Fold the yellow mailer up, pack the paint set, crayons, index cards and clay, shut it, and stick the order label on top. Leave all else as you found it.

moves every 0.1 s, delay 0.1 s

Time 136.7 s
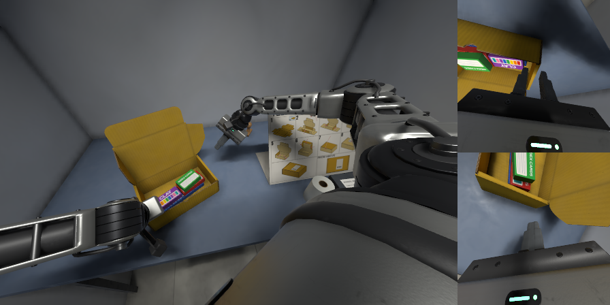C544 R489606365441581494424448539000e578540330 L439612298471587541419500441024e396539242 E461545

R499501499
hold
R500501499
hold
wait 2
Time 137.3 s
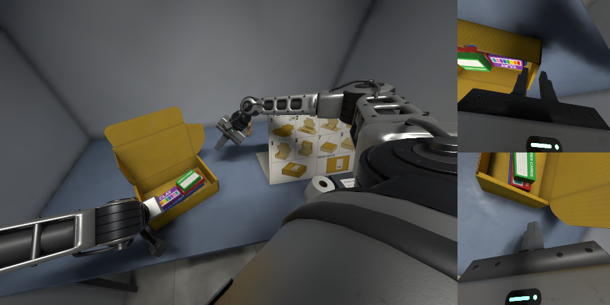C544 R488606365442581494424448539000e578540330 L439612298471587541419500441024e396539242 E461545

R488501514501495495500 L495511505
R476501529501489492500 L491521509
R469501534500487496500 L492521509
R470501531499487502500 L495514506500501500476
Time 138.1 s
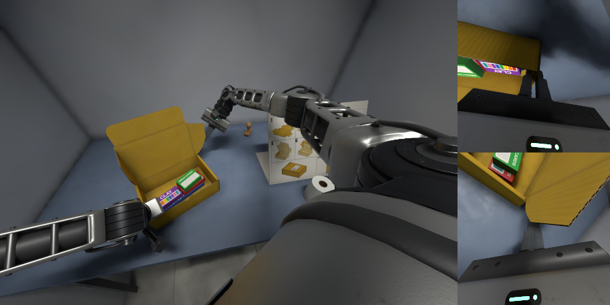C544 R472607379444579474417446514000e549547338 L435620302471586541419500442008e397543242 E461545

R496500485498489506500 L500506500
R509500480499494502500 L500510500
R514500479500501499500e537495499 L500511500
R512500478501506499500e543491497
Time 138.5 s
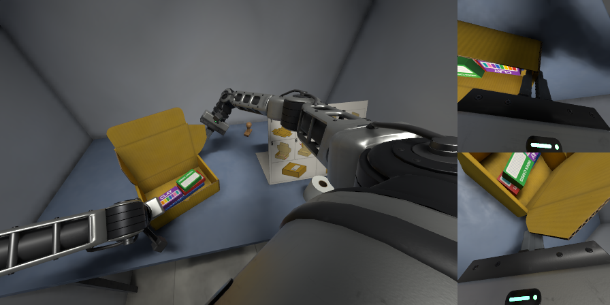C544 R472607372443575465419441505000e546550338 L435620302470586541419500442008e397543242 E461545

R506499477499509501500e538495495
R500497476498510503500
R498497483498507502500
R498499492
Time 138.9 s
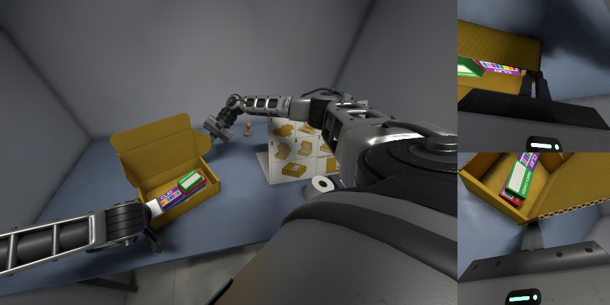C544 R475606363438574473422440515000e563547336 L435620302471586542418500443008e397543242 E461545

hold
hold
R508500493500503498500
R516498487500507497500
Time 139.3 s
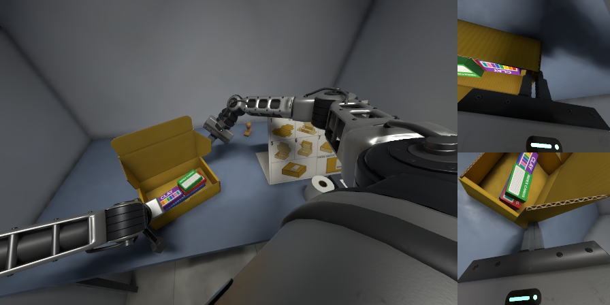C544 R475605362437574474422440517000e565547335 L435620302470586542418500443008e397543242 E461545

R510496483499507500500
R497495483498505503500
R486494487498502504500
R479492492498501503500
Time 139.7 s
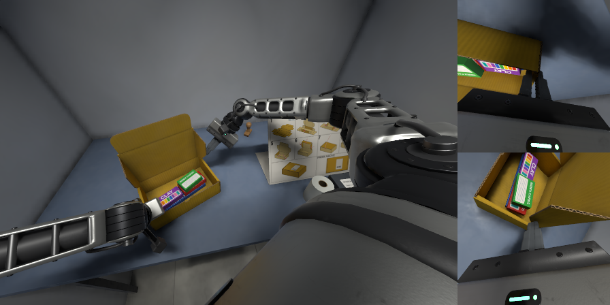C544 R478603355435573480424439525000e574544332 L435620302471586542418500443008e397543242 E461545

R473491498500505500500
R467491503501511496500
R465494510501514494500
R464499517501514494500
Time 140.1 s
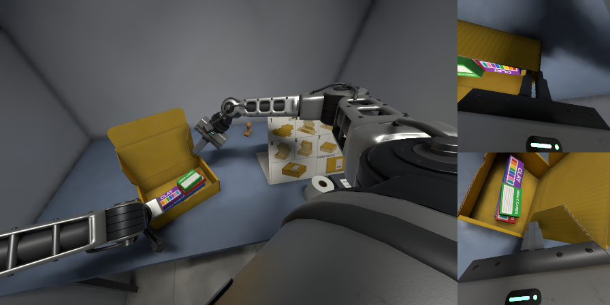C544 R467600354435575486426441533000e569544334 L435620302470586542419500442008e397543242 E461545

R466507523501512495500
R470512524501510497500e465502507
R482511516e477502504
R492507507500502500500
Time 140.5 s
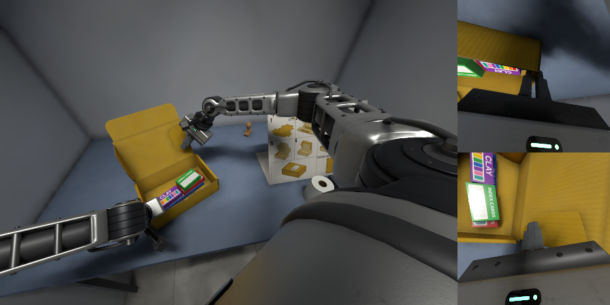C544 R454602363438579498429445544000e554543338 L435620302469586541420500441008e397544243 E461545

R496504502
R499503498
R513498487500495499500
R529493475500490497500
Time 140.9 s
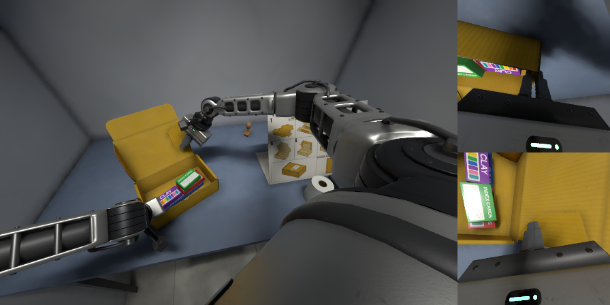C544 R455602362438579498429445544000e553543339 L435620302469586541420500441008e397544243 E461545

R542494478500487495500
R547495486500486494540
R545488495499495491540
R540476501498505489540
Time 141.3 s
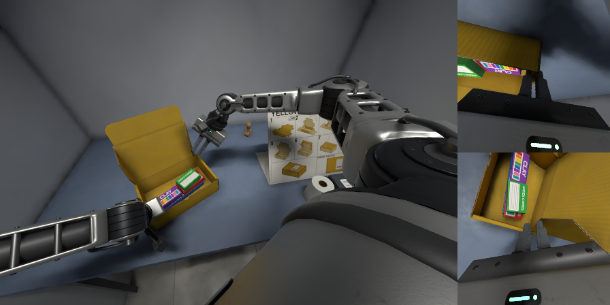C544 R473599353445583488418451531028e567540336 L435620302469586541419500441008e397544243 E461545

R532468504498510488520
R523465504497512487500
R510462504497512487500
R498459503497512487500e483482509
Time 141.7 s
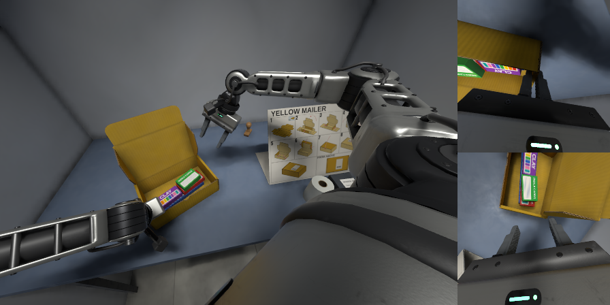C544 R485585354459591492417466545060e575533333 L435620302469586541419500441008e397544243 E461545

R489458502498511488500e472480511
R484458502498511488500e467478511
R481460502497511488500
R478462502497512488500
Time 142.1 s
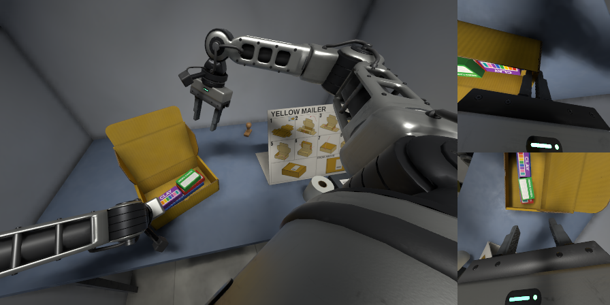C544 R480567354475597495421483559060e565525337 L435620302469586541419500441008e397544243 E461545

R472470503498512489500
R466480505498511488500
R461492507498511488500
R457500507498511489500
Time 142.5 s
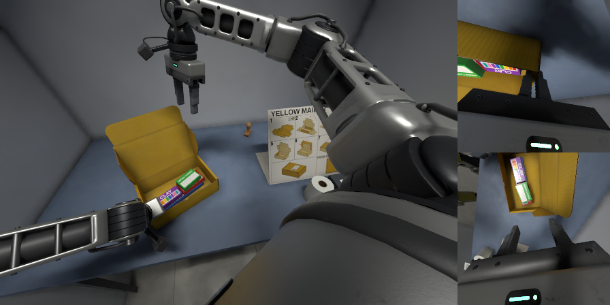C544 R468555356491599494431498573060e543517340 L435620302469586541419500441008e397544243 E461545

R459505508499510490500
R463506508499509491500
R471505506499507494500
R485504503500503497500
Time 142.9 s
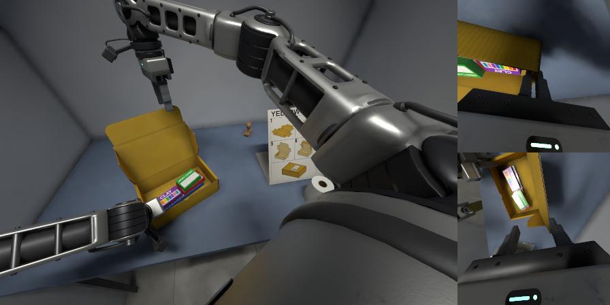C544 R451556358505600491443510582060e516514334 L435620302469586541419500441008e397544243 E461545

hold
R500502503
hold
hold
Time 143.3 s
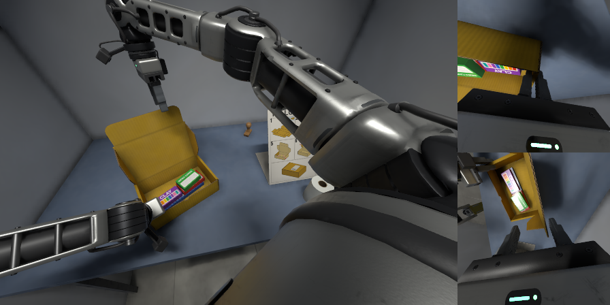C544 R449556359506599492445510583060e509514331 L435620302469586541419500441008e397544243 E461545

hold
hold
R499502503
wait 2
R499501502
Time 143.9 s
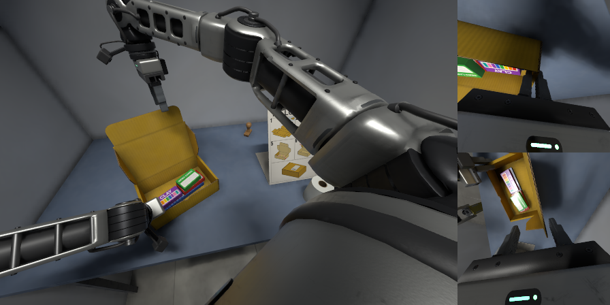C544 R449557359506599492444510583060e509514331 L435620302469586541419500441008e397544243 E461545

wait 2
R495503503500498500500
R489505505500496500500
R490520503500496500500
R497539500
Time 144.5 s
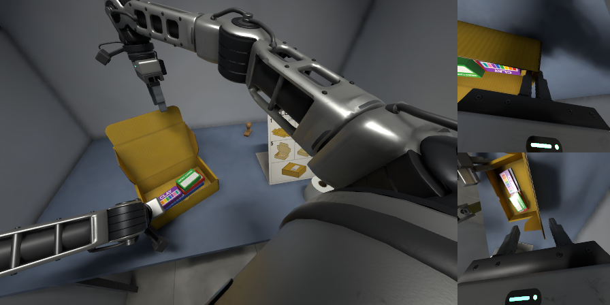C544 R447557360506600492442510581060e505515329 L435620302469586541419500441008e397544243 E461545

R501537499
R500517500
R499503500
R499501501500500500460
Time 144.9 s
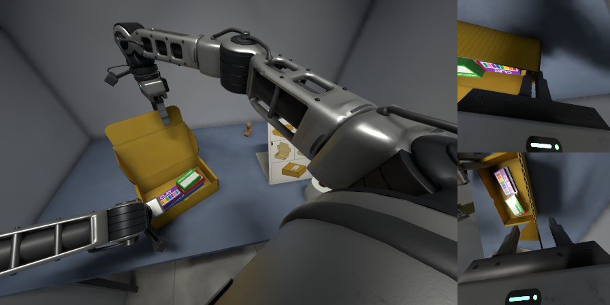C544 R447569359506600492441510580060e507521331 L435620302469586541419500441008e397544242 E461545

R499501502500500500460
R499501501500500500460
R499501501499500500477
hold
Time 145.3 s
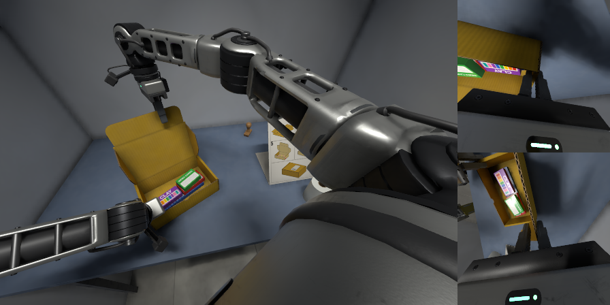C544 R447569359506600493441510580014e507521332 L435620302469586541419500441008e397544243 E461545

hold
hold
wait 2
R498502503505500504500
R497504506511500508500
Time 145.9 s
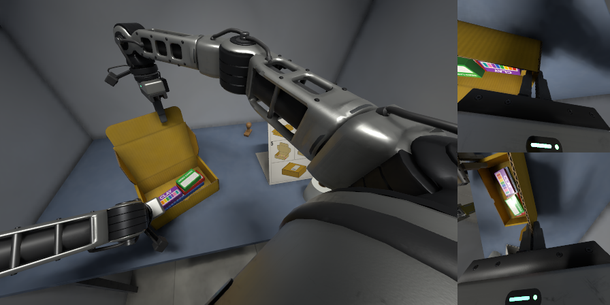C544 R447569359506599492441510580002e507521331 L435620302469586541419500441008e397544243 E461545

R496505507515500511500
R495506507516500512500
R495506508516500512500
R495506508516500512500
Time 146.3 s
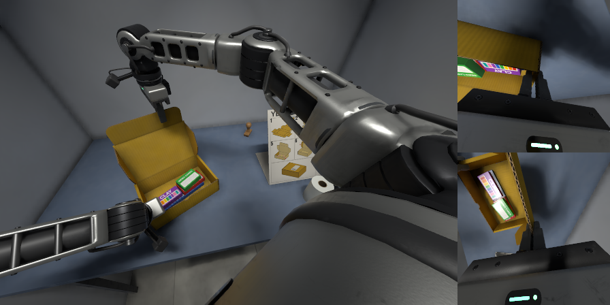C544 R445570361492599511441487580002e519520336 L435620302469586541419500441008e397544243 E461545

R494508509515500511500 L500511499
R494510510514500511500
R493512511513500510500e513503503
R493513511513500509500
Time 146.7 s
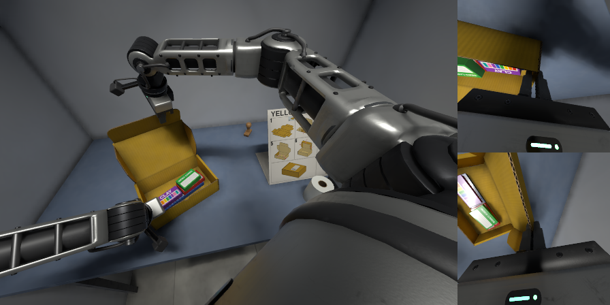C544 R443572364477592532445460574002e528521339 L435620302469586541419500441008e397544243 E461545

R493514511512500509500
R494514510512500509500
R496513508512500509500
R498512506512500509500
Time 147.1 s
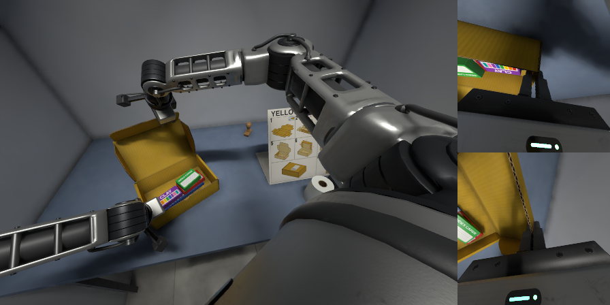C544 R441575368464580548453440564002e532523340 L435620302469586541419500441008e397544243 E461545

R499511504512500509500
R499511503513500509500
R499511503512500509500
R499511503512500509500
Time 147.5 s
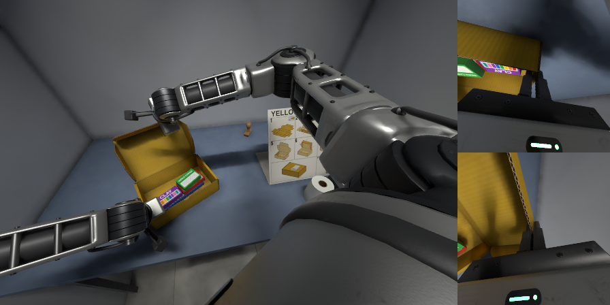C544 R440578368453562563463422550002e535528341 L435620302469586541419500441008e397544243 E461545

R499510502509500507500e501508500
R500508501506500504500e496493500
R500507501504500502500e493486499
R493511492502499502500e477473496
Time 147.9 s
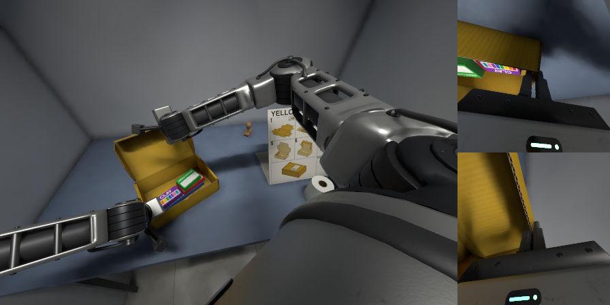C544 R440580369448548571472412538002e536530341 L435620302469586541419500441008e397544243 E461545

R489514487500498502500e459455489
R494511493501499501500e448440478
R504506503498502498500e460446476
R506499503493502493500e488466486
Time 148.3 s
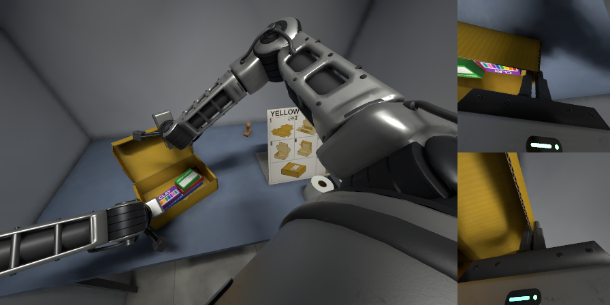C544 R438581368444539573477408531002e523513336 L435620302469586541420499440009e397544242 E461545

R506496501489502490500e507480495
R505496499488502490500e510486498
R504496499488501491500e509488498
R504495498488501491500e508489497
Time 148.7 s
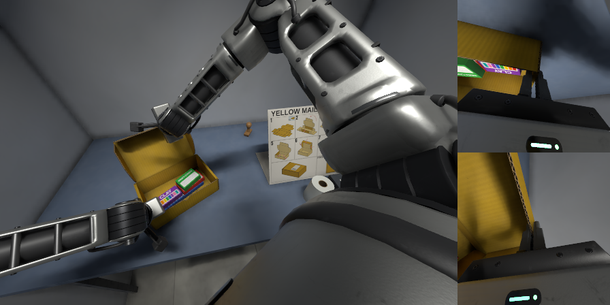C544 R440579368449551569469414541002e522502333 L435620302469586541419500441008e397544243 E461545

R505495497488501491518e508490497
R506494496487501490500e507492498
R506493495487500490500e508495500
R505490493487500491500e508498501
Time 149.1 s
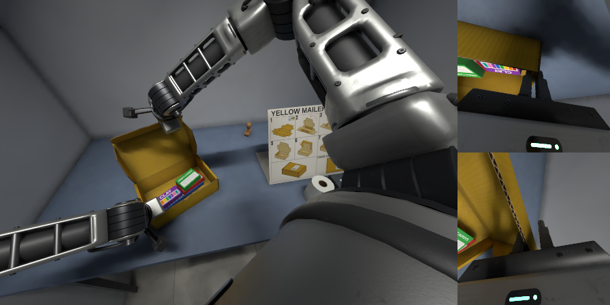C544 R443576365459572556457431558020e526497331 L435620302469586542419500441008e397544243 E461545

R505494492487500491540e506505504
R505502493486500490540e502513507
R505508494486500489540e497515506
R504508494486500489540
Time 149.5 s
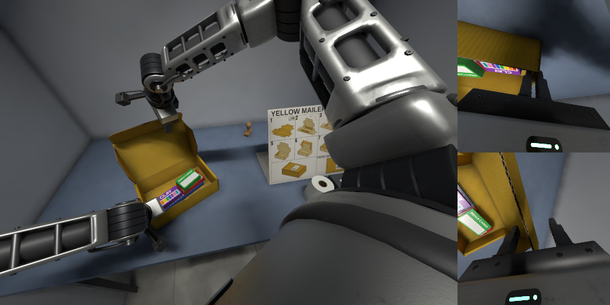C544 R445573361470587540449450570060e528499333 L435620302469586542419500441008e397544243 E461545

R504508494487500490540
R504508494487500490518
R505509494486500490500
R505509494486500490500
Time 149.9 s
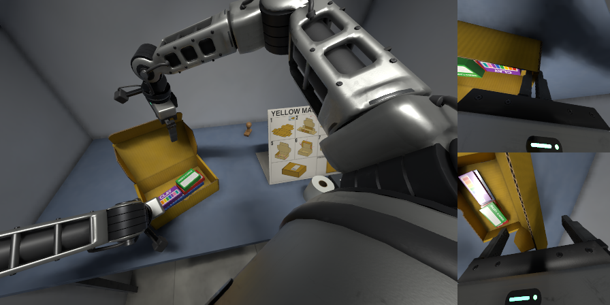C544 R448576358484596522443473578108e524504334 L435620302469586542419500441008e397544243 E461545

R505509494486500490500
R505508493486500490500
R505508493486500489500
R505508493487500489500
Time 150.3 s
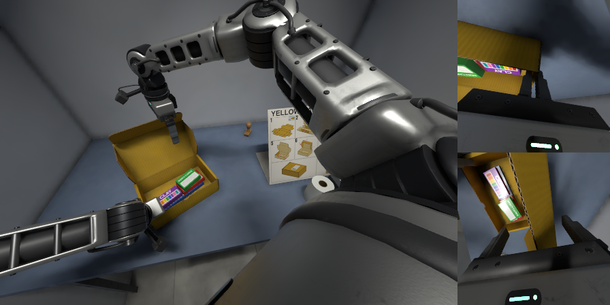C544 R450579355499600501441499581108e518510334 L435620302469586542419500441008e397544243 E461545

R503507495490500492500
R502504498
R500501501499500499500
hold
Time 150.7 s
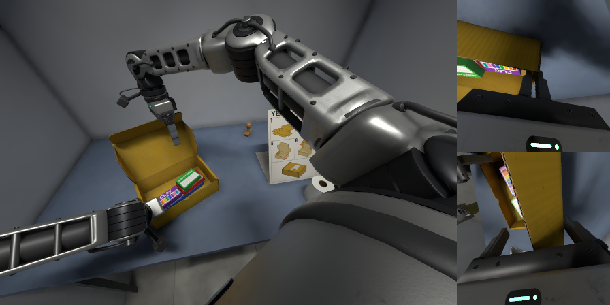C544 R452582352510599486442517579108e512515332 L435620302469586542419500441008e397544243 E461545

R499501501
R504501494498500499500
R513498483494500496500
R520496475492501494500
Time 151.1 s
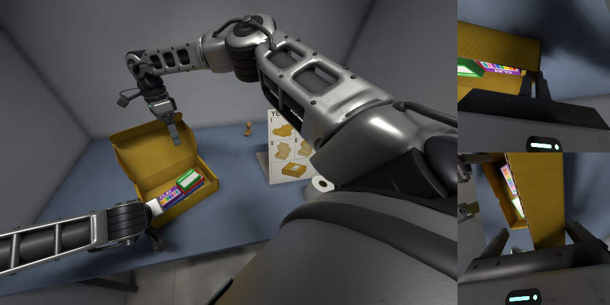C544 R453581351511598485442518579108e512514333 L435620302469586542419500441008e397544243 E461545

R522496472492501494500
R518497476491500494500e509495503
R512499484490500493500
R508500489489500492500
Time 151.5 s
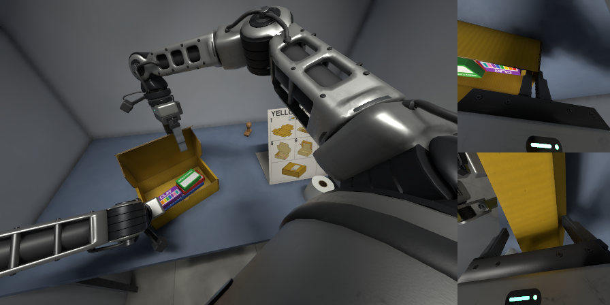C544 R461579340519595474444532577108e518512335 L435620302469586542419500441008e397544243 E461545

R507502490489500492500
R506503491489500492492
R506506492488500491500
R503510495493500495480
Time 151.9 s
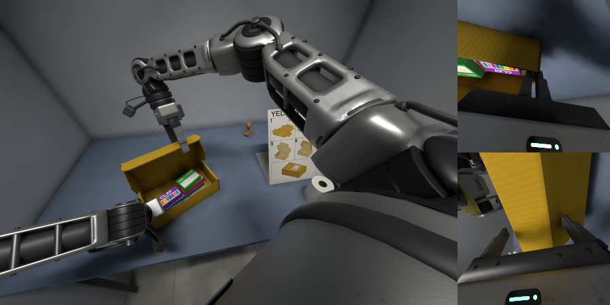C544 R464580336529587460449549570106e515516334 L435620302469586542419500441008e397544243 E461545

R499514501502500501500
R498514504508500506493
R498512504510500507500
R499509503510500507500
